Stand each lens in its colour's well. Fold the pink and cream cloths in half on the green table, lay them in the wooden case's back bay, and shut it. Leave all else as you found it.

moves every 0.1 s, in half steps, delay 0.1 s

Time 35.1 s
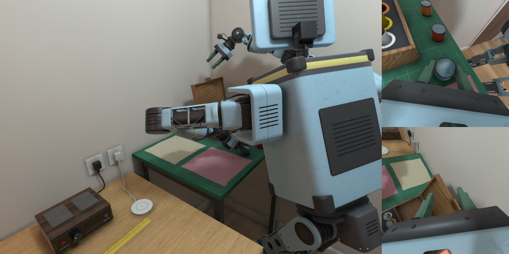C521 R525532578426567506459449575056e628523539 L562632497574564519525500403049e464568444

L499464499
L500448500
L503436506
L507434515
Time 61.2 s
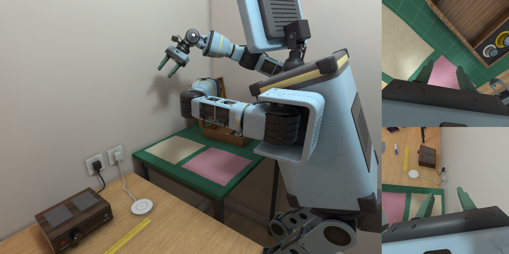C521 R464532516434568468426449544056e573523535 L521609523500600500598500482056e498554451

hold
hold
hold
hold
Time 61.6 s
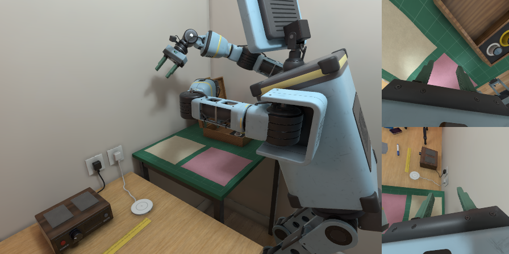C521 R463532514434567467426449543056e570523534 L520609521500600500599500484056e498554448

hold
R507508498501500499500 L497502489501504499500
R517520497501502496500 L494506475504508499500
R528536494503504491500 L488510452507514496500
R541552489504506487500 L483514431510522496500
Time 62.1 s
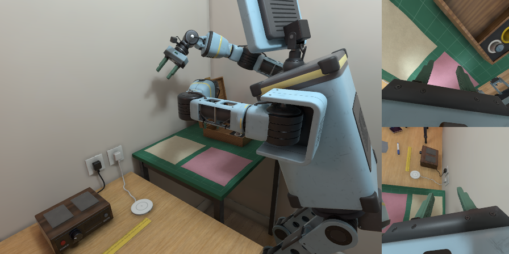C521 R464534513435569467425449543056e572523536 L520610519501600501598500481056e495555445

R552566486505508483500 L479518413511528494500
R561578483505508480500 L477522403513532493500
R566582483505508480500 L477524400513530493500
R568582485505508480500 L476526399513528493500
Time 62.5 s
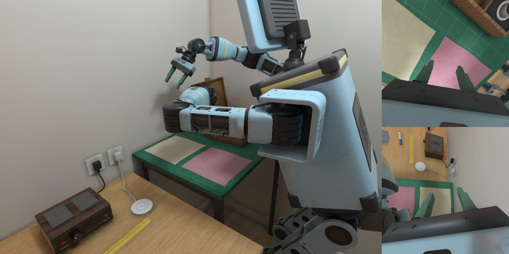C521 R475548511442577474422457546056e579523545 L515614501506599509592499462056e483559425

R566582483505508477500e529492519 L476528399511526494500
R566584483505508477500 L477532400508522494500
R566582483507508479500 L479536401507520496500
R566582483507508479500 L479538407507516496500e502512385
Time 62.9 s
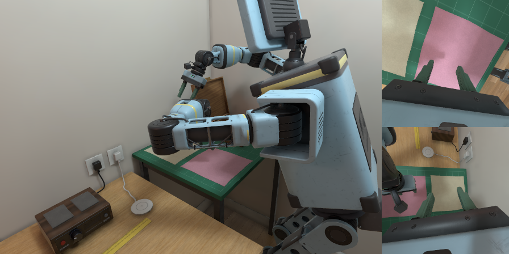C521 R490567507453586480420467550056e585522551 L510620478512598517583499444056e476565397

R566582483507508479500 L480540423506512497500
R569584483504508479500 L483544439503510497500
R568584485504508479500 L491544463501508499500
R568582485507510479500e496504499 L495540482
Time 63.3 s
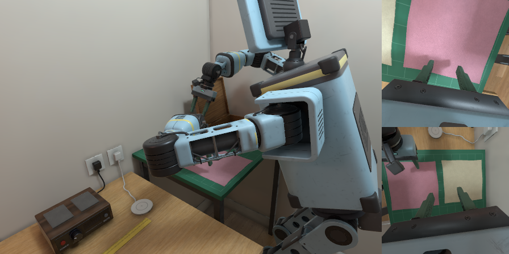C521 R505585504465593487419477554056e587523552 L506629461517597520577500436056e478568376

R566582483507510479500e489502492 L498530493
R568582482505508480500e486506492 L500520497
R568580482505508480500 L499508501
R566582483505508480500
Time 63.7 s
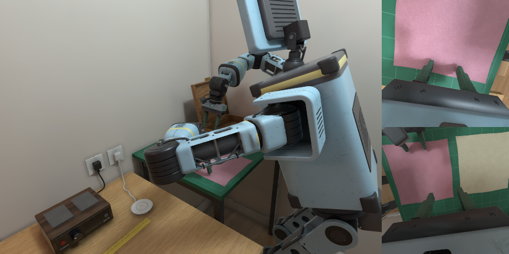C521 R522605500481598494420488559056e584525551 L506636458517597520576500434056e479570374

R566582483505508480500
R562578485505508480500
R551574488504506484500e471526484
R537568491503504489500
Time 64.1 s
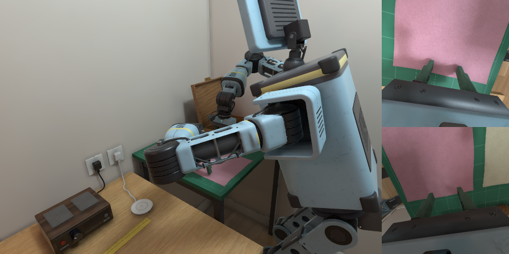C521 R534621497494600498423496564056e580530550 L506636458517597519576500435056e479571374

R523556494501502493500
R511542497
R503528497
R500518500
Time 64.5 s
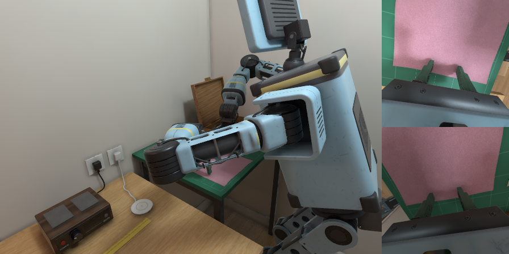C521 R540633496500600500424500565056e576535548 L506636458517597519576500435056e479571374

R499508501
hold
hold
R503500500 L501502499
R506506503 L501508496
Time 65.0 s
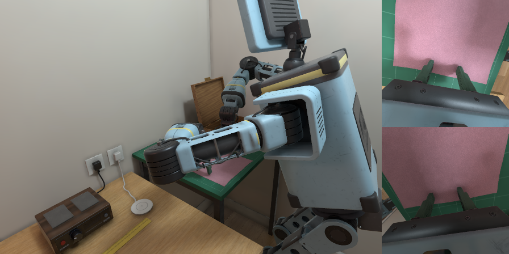C521 R540636496500600500424500565056e575537548 L506636458517597519576500435056e479571374

R511512505 L501512493
R510512504 L501512496
R504508501 L501508499
R501508501501500499500 L501506501
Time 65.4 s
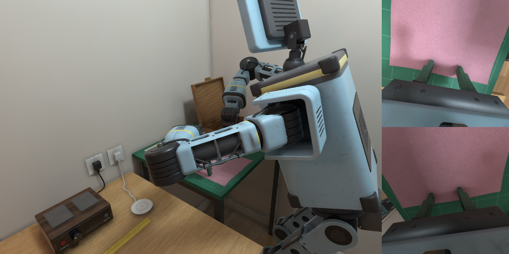C521 R541637496499600500424500565056e576538548 L506638457517597520576500435055e479571373

L501508501
hold
R501506501 L501506501
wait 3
R500506503500500500490 L500506503501500499490
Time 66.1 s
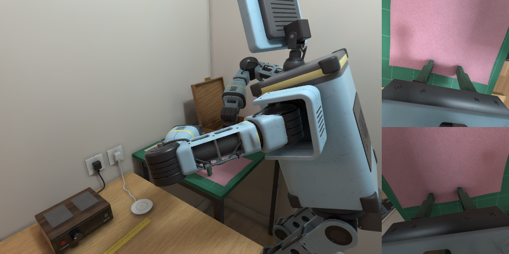C521 R541637496500600500424500565056e575538548 L506638457517597519576500435056e479571373

R499506504500500500490 L499506504501500499490
R497506506500500500490 L496506504500500500490
R496506504500500500490 L496506504500500500490
R497506503500500500490 L497506503500500500490
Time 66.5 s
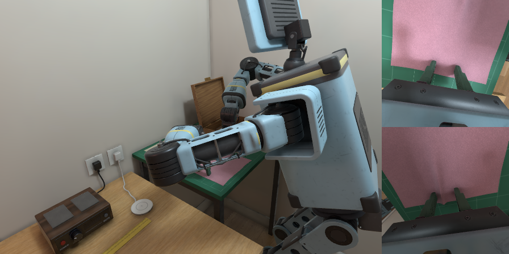C521 R541637497500600500424500565037e576538548 L506638458517597520576500435038e479572373

R499506501500500500490 L499506501500500500490
R500506503500500500490 L500506500500500500490
R500506503500500500490 L500506500500500500490
R500506500500500500490 L499506501500500500490
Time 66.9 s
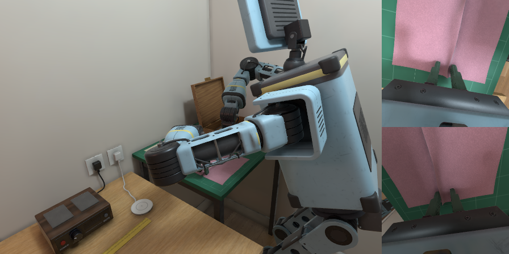C521 R541637497500600499424500565019e576538549 L506638458517597520576500435019e479572374

R499506501501500499491 L499506501500500500491
R497506503500500500493 L499506501500500500492
R497506503501500501495 L497506500500500500495
hold
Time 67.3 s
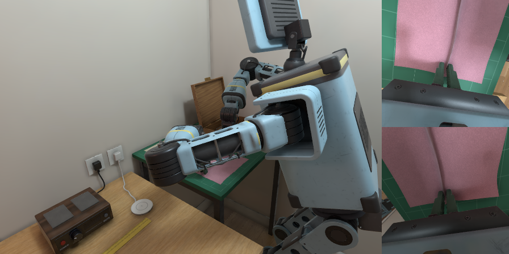C521 R541637497500600499424500565002e576538548 L506638458517597520576500434003e479572374

hold
hold
R496496507 L493496504
R494482509 L492482506
R490458510 L489460509
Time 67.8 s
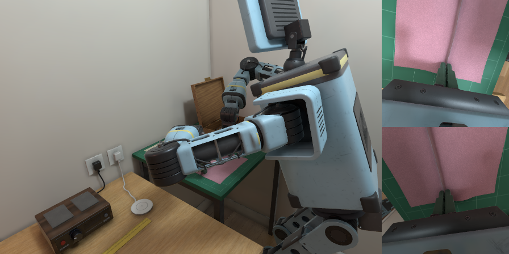C521 R541637497500600500424500565002e576538548 L506638458517597520576500435002e479572374

R487440513 L485442510
R481428523 L480430517
R475424532 L474426527
R468430544 L467432540
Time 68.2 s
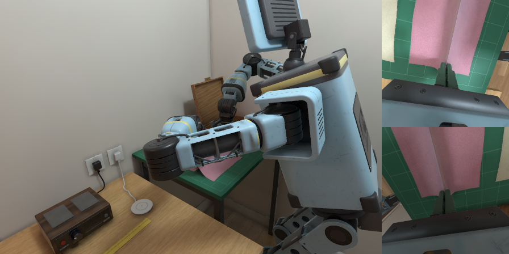C521 R537623501499600500424499565002e582530551 L501624462517596520576500435002e478565376

R463438556e527478512 L461438552
R457446564e521484510 L457446562e491470561
R456450569e514494508 L454450564499500501500
R459456569e510498507 L457456564
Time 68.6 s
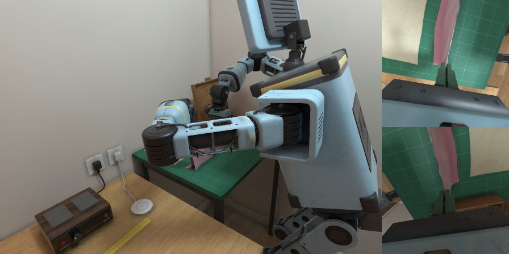C521 R530611511499600500424500565002e586527554 L494612472518596520576500435002e476561385

R466466561e509498506 L463464559
R482482547 L478482546
R501502531501500499500 L498502528
R523526511 L519526510
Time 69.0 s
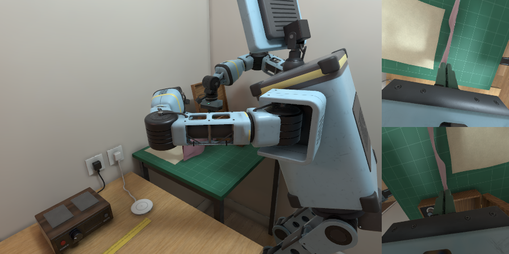C521 R522603524499600500424500565002e589526555 L487604484517596520575500434002e476557397

R538544495 L534544494
R545554485 L544554481
R546556478 L545558474
R548560471 L545560468
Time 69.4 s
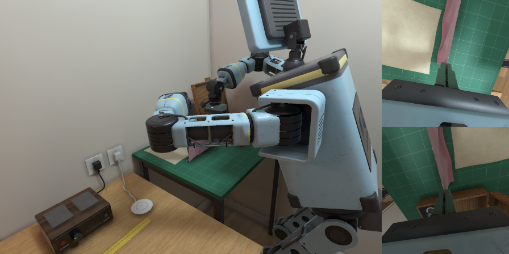C521 R529611524500600500424500565002e592529558 L493612485517597520576500435002e476561397

R546560467 L543560464
R546558464e492510500 L542558463
R547556462 L543558461
R546554461 L543554458
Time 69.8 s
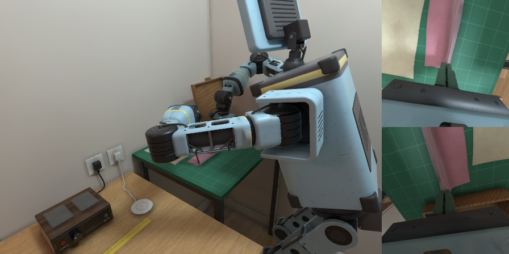C521 R538623517500600500424500565002e591532559 L503624478517597520576500434002e476567392

R545548462 L542546460e504516476
R540540467 L538540464
R536530471 L532530470
R527522478 L524522476
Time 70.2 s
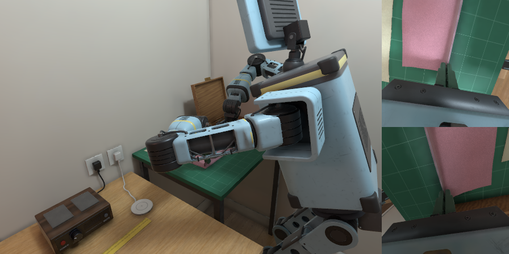C521 R548633509500600500424500565002e588536558 L513634470517597520576501434002e477572387

R517512486 L515514484
R511508491
hold
L501504496
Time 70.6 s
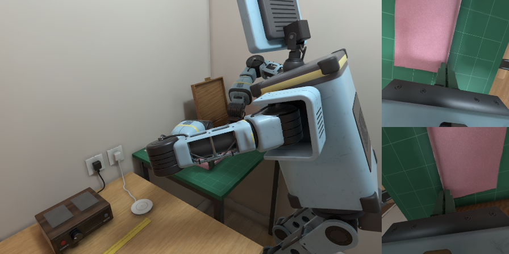C521 R551636507500600500424500565002e587537558 L515636467517597520576500435002e478573386

hold
R503502500500500500527 L500502497500498500528
R503500500 L500500497
R501498499 L501498499
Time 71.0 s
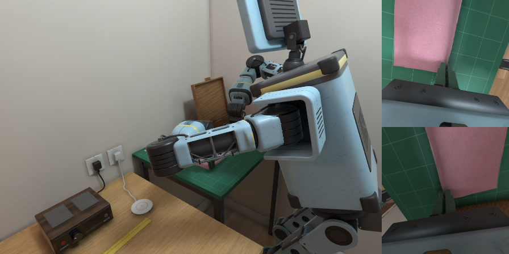C521 R551636507500600500424500565011e587537558 L515637467517597520576500435011e478573385

R500496497 L503496500
R501494499500500500503 L500494500
R501488499 L501490499
R501482499500500500505 L501482499500502500507
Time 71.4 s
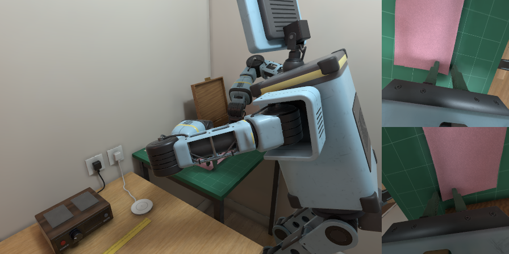C521 R551635507500600500424500565032e588536558 L515635467516597520576500435030e477572385

R497472500 L497472500
R490464504499500499504 L490464504499500499512
R472466515e507478498 L472466517
R451472528500500500503 L450474529
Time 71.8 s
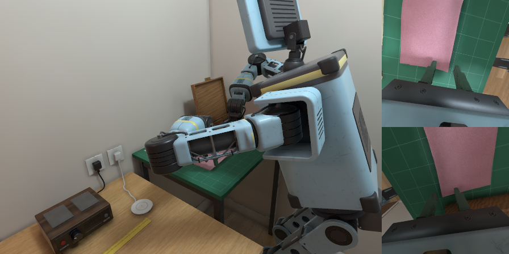C521 R550629507500600500424500565041e589533558 L515630467517597520576500435042e477570385

R430486541 L430486541
R417498551 L416496552500500500505e498490531
R412502554 L409500557e499492538
R409502554500500500505 L409502557e501496542
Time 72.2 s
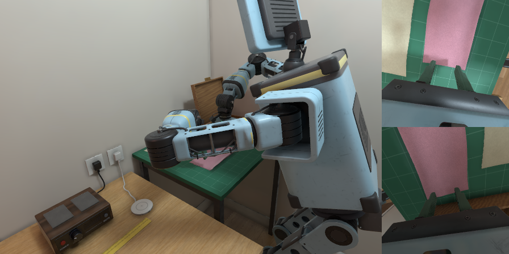C521 R536625515500600500424500565044e588534558 L500626475517597519576499435047e476567390

R409504554 L408504555
R410504552 L406502557501500501505
R410502555 L406502557
R412504554501502501505 L409504557
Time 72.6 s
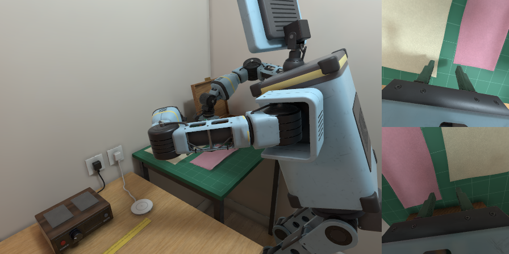C521 R516626527501600500424501565049e581541554 L480627488518597519576499435052e477567401

R417504551 L416504552
R423506545 L420504548500498503503
R433512541 L430512541
R445522533 L443522536
